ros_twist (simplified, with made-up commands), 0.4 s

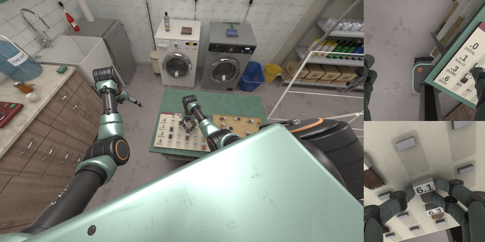R 461 -231 38, -23 11 -97, -71 -70 9, 22, tips 0 -21 146, 12 21 147, -12 15 146. L 615 92 251, 0 0 -100, 0 -100 0, 126, tips 0 75 145, 12 -74 147, -12 -74 147. Base. Head -24 60. Camera 116 -28 829, 45 -20 -87, -41 -91 0

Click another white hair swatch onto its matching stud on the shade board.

right_twist: {linear: {x: -0.003, y: -0.004, z: 0.033}, angular: {x: -0.02, y: 0.01, z: 0.00}}
right_gripper: {position: 0.033}
right_thumb: {thumb_x: 0.000, thumb_y: -0.008, thumb_z: 0.001}
right_index: {index_x: 0.000, index_y: 0.007, index_z: 0.000}
right_middle: {middle_x: 0.000, middle_y: 0.016, middle_z: 0.003}
left_twist: {linear: {x: 0.000, y: 0.000, z: 0.000}, angular: {x: 0.00, y: 0.00, z: 0.00}}
left_gripper: {position: 0.126}
left_thumb: {thumb_x: 0.000, thumb_y: 0.000, thumb_z: 0.000}
left_index: {index_x: 0.000, index_y: 0.000, index_z: 0.000}
left_middle: {middle_x: 0.000, middle_y: 0.000, middle_z: 0.000}
cmd_vel: {linear: {x: 0.000, y: 0.000}, angular: {z: 0.000}}
head: {pan: 0.00, tilt: 0.00}
